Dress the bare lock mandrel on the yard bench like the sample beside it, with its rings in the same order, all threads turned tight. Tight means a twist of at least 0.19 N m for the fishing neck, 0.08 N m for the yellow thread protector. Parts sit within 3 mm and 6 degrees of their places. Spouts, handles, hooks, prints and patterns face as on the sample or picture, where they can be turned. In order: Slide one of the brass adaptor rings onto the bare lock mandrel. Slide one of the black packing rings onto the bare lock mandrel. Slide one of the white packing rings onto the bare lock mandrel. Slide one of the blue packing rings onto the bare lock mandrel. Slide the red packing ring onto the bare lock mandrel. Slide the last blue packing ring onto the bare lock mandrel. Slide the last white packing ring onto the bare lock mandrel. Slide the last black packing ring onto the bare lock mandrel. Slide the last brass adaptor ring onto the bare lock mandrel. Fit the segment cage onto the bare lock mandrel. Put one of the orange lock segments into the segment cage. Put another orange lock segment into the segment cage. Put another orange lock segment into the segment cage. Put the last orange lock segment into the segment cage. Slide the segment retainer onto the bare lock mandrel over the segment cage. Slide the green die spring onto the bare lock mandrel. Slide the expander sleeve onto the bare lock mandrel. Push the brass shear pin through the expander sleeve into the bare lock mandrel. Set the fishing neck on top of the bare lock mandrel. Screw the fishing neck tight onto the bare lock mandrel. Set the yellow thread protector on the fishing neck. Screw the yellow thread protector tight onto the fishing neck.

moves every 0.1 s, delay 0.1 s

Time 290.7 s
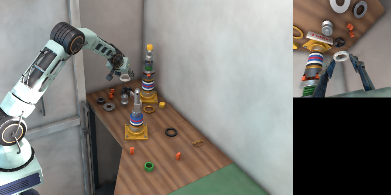C535 R481739642517576563404500526056e437638532

R511470456500492501500e509481453
R513470456500492500500e507484454
R514470456500492500500e506487455
R515470456500492501500
R514470456500492501500
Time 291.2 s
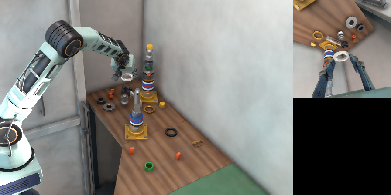C535 R486723617509576564401501513056e440628506

R514470456499492501500
R514470456500492501500
R515470456500492501500
R515470456500492500500
R515471456500492500500
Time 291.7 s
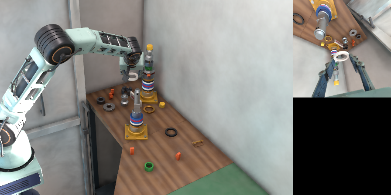C535 R491709595500577564400500500056e437622487

R514475456500491501500
R514491461500491501500
R511509470500491501500
R506524484500494500500
R503532494
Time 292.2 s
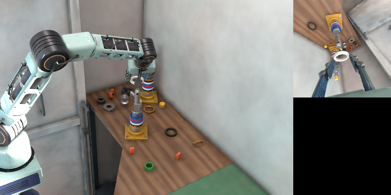C535 R497699572490577563401500484056e437623477

R500538499500500500500
R500539500
R501532500
R500523500
R499512500
